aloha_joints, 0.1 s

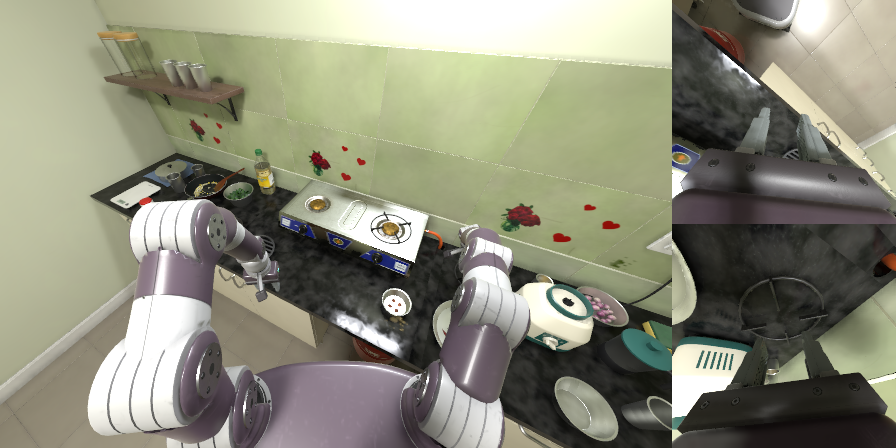R joints 30 61 32 35 -38 38 78, 538 -564 110, 8 -48 -87, 99 17 0, 49. L joints 6 6 46 102 1 22 0, 392 218 195, 8 0 -100, -10 99 0, 40. Torso joints 814. Base. Head 0 46. Camera 24 -2 871, 70 0 -72, 0 -100 0
[0.096, 0.100, 0.806, 1.776, 0.012, 0.381, -0.003, 0.42, 0.526, 1.072, 0.559, 0.611, -0.661, 0.664, 1.358, 0.52, 0.814, 0.000, 0.000, 0.000, -0.001, 0.798]

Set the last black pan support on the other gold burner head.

[0.096, 0.100, 0.806, 1.777, 0.011, 0.382, -0.002, 0.42, 0.530, 1.120, 0.532, 0.572, -0.672, 0.679, 1.373, 0.52, 0.814, 0.000, 0.000, 0.000, -0.003, 0.798]
